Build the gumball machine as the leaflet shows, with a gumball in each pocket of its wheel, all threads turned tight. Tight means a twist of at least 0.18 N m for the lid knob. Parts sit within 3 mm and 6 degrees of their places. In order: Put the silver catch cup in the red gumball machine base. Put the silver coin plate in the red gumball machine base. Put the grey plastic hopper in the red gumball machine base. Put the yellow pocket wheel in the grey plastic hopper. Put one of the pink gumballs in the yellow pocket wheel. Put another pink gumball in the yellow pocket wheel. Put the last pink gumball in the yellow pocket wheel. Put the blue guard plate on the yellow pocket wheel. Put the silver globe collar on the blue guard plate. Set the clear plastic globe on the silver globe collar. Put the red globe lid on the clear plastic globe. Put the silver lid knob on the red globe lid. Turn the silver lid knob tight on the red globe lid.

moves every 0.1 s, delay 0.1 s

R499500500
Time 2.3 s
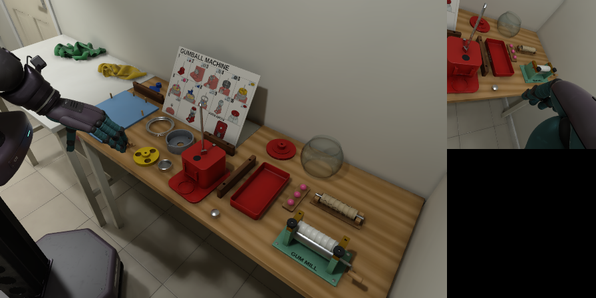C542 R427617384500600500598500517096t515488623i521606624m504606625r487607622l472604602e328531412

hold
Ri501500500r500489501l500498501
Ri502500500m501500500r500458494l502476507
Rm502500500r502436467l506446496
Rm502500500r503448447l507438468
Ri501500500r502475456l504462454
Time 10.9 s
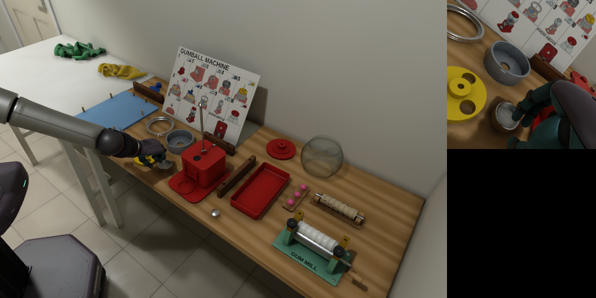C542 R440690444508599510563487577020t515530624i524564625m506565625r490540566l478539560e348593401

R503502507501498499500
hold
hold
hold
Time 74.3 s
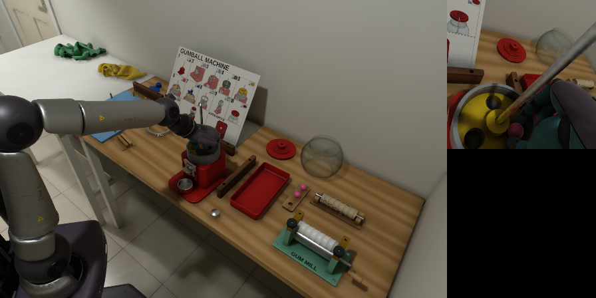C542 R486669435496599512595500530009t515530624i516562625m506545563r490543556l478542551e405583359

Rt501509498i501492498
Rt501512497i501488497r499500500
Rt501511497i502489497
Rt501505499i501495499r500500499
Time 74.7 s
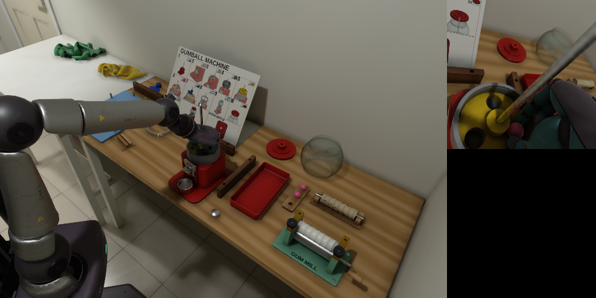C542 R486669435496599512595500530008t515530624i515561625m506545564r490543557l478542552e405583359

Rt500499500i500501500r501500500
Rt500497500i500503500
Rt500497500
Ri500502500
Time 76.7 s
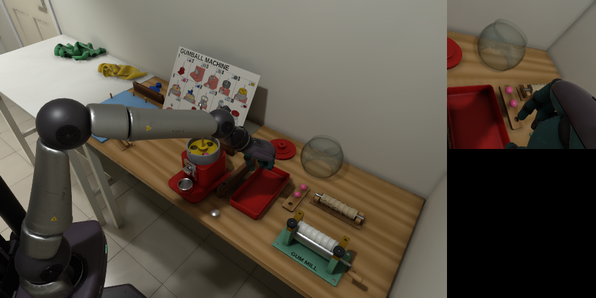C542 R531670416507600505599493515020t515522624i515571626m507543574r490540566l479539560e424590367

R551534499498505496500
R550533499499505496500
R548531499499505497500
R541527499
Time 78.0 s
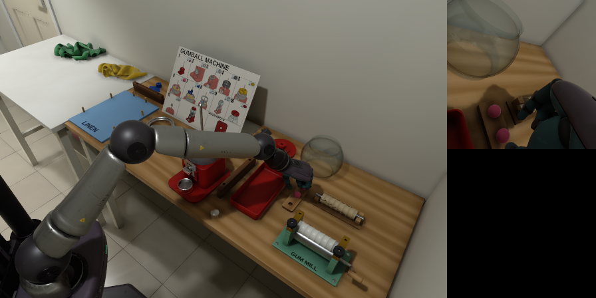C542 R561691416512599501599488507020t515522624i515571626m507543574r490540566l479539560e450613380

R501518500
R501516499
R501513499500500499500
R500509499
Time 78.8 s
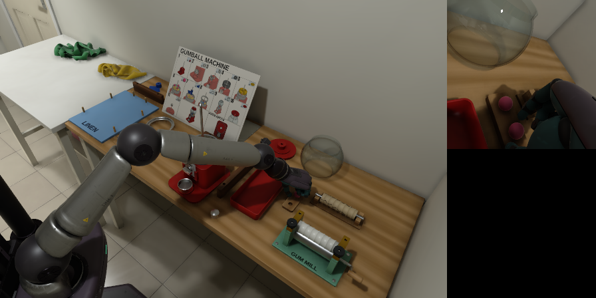C542 R562699417513599501599487508020t515522624i515571626m507543574r490540566l479539560e452616382

Ri500494500
Rt500504500i500495500
R500499499
Rt500503501
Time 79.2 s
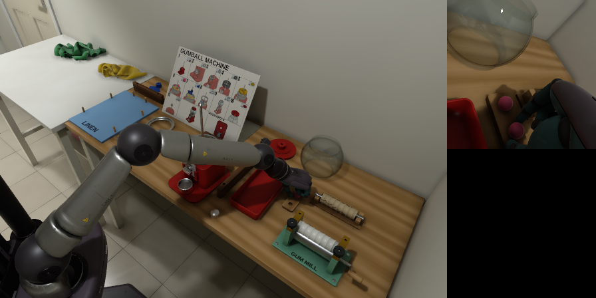C542 R562699417513599501599487507013t515526624i515565626m507543574r490540566l479539560e452616382

Rt500503500
Rt500504499i501493498r500500499
R499498499t500503500i500499500r500501500
R499492499r500500501
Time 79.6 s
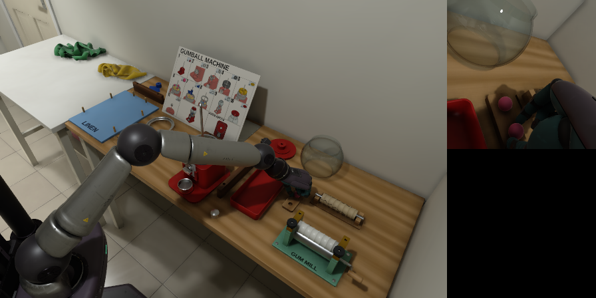C542 R562699417513599501599487507009t515529624i515563626m507543574r490540566l479539560e452616382

R499485499t500501500i500499500r500500501
R499486499t500505498i501493498m500500499r500500499l500500499
R499491499t500505498i501492498m500500497r500500497l501500497
Rt500505499
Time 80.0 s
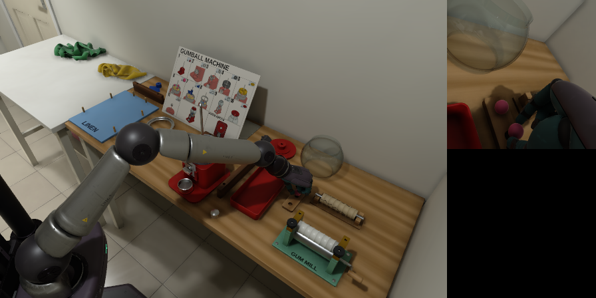C542 R562696416513599501599487507009t515529624i515563626m507543574r490540566l479539559e451615381

R500498499t500504499i500495499m500500497r500500497
Rm500500497r500500497l500501498
R498497500t500504499i500498499r500501498
R492489504t500503499m499500500
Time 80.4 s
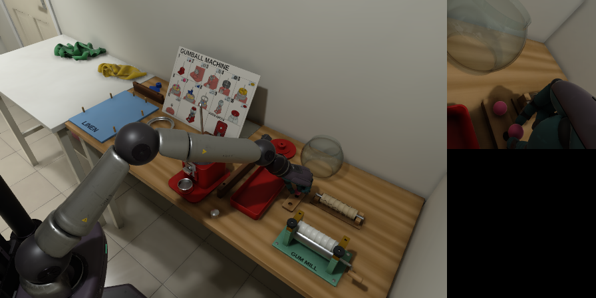C542 R562695416513599501599487507009t515529624i515562626m507543570r490540563l479539556e451615381

R484478510499499500500t500502500r500500501l500500501
R474466517497495500500t500503500m500500502
R466458522495489501500t501507499i501494499m500500501
R460454526493485501500t501508498i501493498m500500498r500501498l500500498
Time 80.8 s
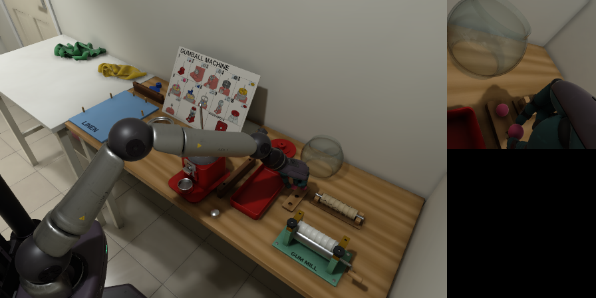C542 R556687421513599499599487511009t515529625i515562625m506543570r490540563l479540556e444609381

R457455528492484500500t501506499i501494499m500500497
R456456530491483500500t500504499i500495499l500501498
R455457531492483499500t500503499i500497499
R455457531492483499500t500503499m500500501l501500501
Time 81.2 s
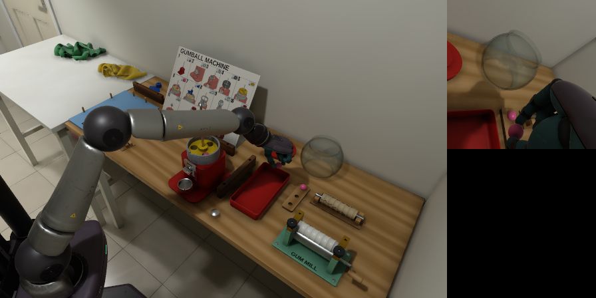C542 R543674429513599493595489529008t515530625i515562626m506543568r490541561l478540554e436602379

R453457531492483498500t500503499i500498499m500500502r500500501l501499502
R452459531492482498500t500502500i500498500m500500503r500499502
R451461531492482498500l500500502
R448465530492482497500t500504499i500496499l500500501
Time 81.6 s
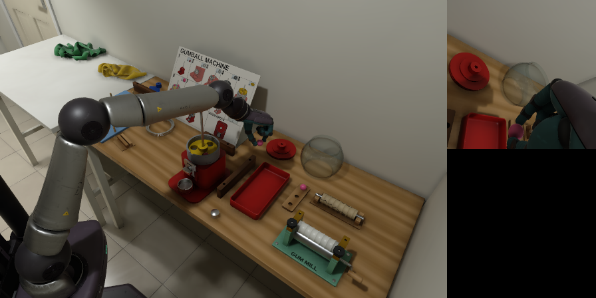C542 R525657442518597486585491552009t515529625i515563626m507543570r490541562l479540556e425594376

R445469529492482497500
R440476526492482496500
R437483524492482495500t500503500i500497500
R434492521492481495500m500500501r500500501l500500501
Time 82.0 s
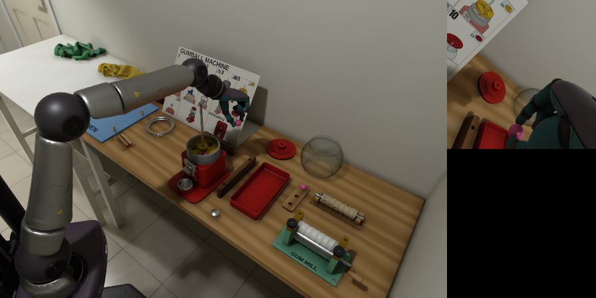C542 R509648451525595482573494568009t515529624i515562625m507543571r490540563l479540557e418591374

R433499516493481494500
R436506508493480494500t500502499i500497499
R442511499493480493500m500500501r500500501
R455517486493479492500i500498499
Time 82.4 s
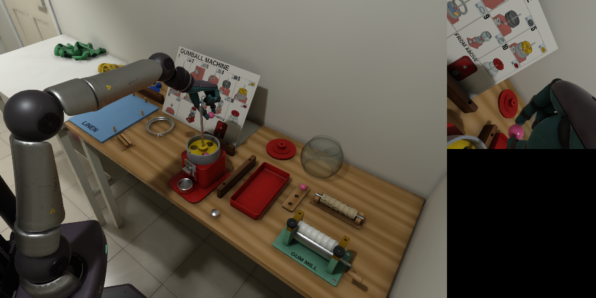C542 R484647457538590480553496585009t515529625i515562626m507543571r490540563l479540558e407585366

R468521477494479492500l500500501
R482524470495479491500
R491525469496481492500
R497528475497487494500m500500501
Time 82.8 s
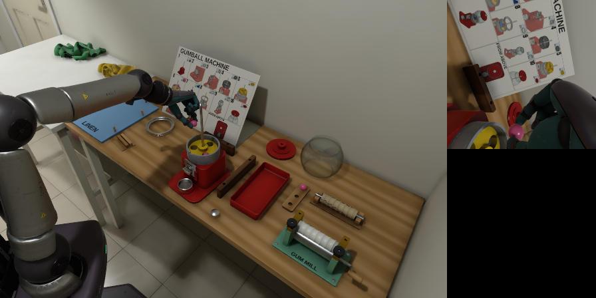C542 R474654450552584485529499596009t515529624i515562626m507543572r490540564l478540558e401582355

R500529483r500500501
R500529492
R500525496
R500516498
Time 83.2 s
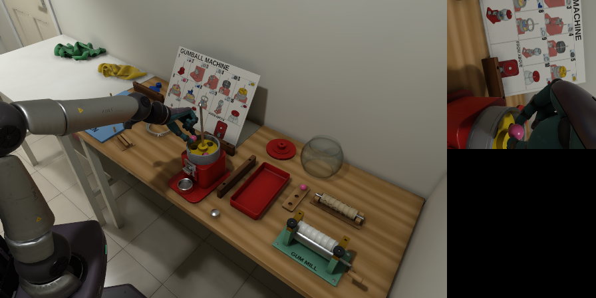C542 R474663445557582488521500598009t515529624i515562626m507543573r490540565l478540559e401582354

hold
hold
hold
R499499499t500502500i500498500
Rt500501500i500499500
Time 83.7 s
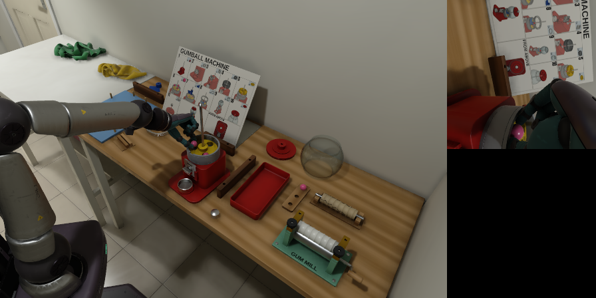C542 R474667445556582488521500598009t515529624i515562626m507543573r490540565l478540559e401582356

Rt500499500i500501500
Rt500497500i500503500
R499499499500499500500t500496500i500503500
hold
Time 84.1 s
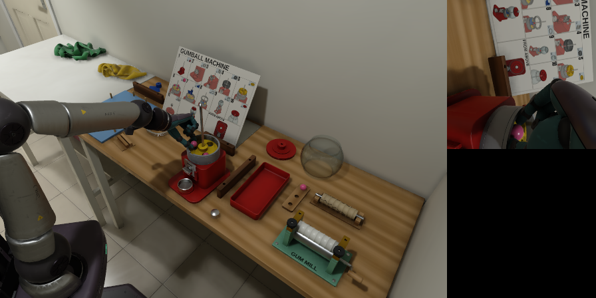C542 R474667445556582488521500598011t515528625i515563626m507543573r490540565l478540559e401582356

Rt500500499i499503500
Rt500501500
R500498499
R500489500
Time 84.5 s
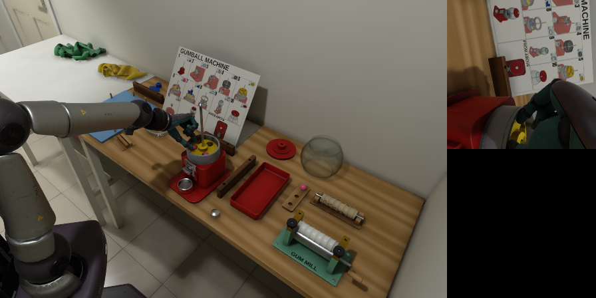C542 R474667445556582489520500598014t515526624i515565626m507543573r490540565l478540559e401582355

R500478503500501500500t500496500i500508499
R501471513501506502500i500506500l500500501
R503471524503512505500i500504500m500500501r500500501
R512474537504517507500
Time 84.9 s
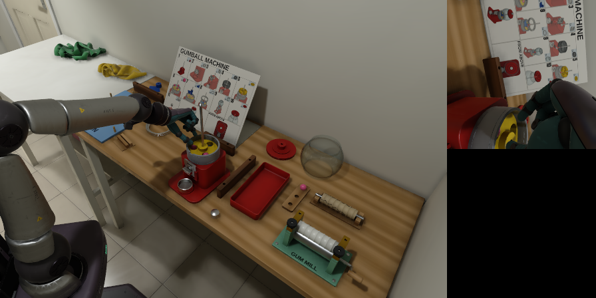C542 R474662446556582488522500598019t515523624i515571625m507543573r490540565l478540559e401582354

R523476543505519508500
R539480537506520507500
R552483526507519506500l501499500
R561488512507518505500
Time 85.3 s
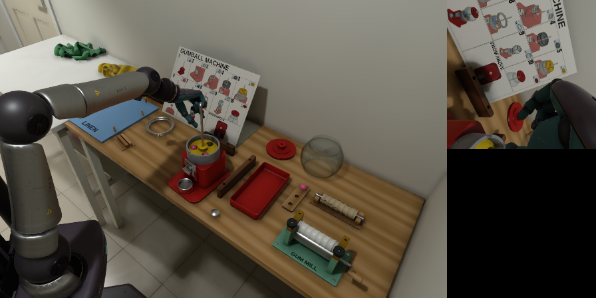C542 R483653461543588481546497589021t515522624i515572626m507543574r490540566l478540559e410588371

R565492502506516504500
R566499492506515504500
R565504486506515503500
R563512480506515503500
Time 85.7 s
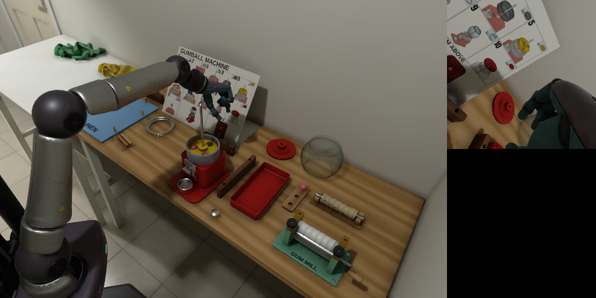C542 R505651462533592479563494578021t515522624i515572626m507543574r490540566l479539560e421594379

R559518476507515503500
R555525472507516502500
R552528470507516502500
R549532468507515502500
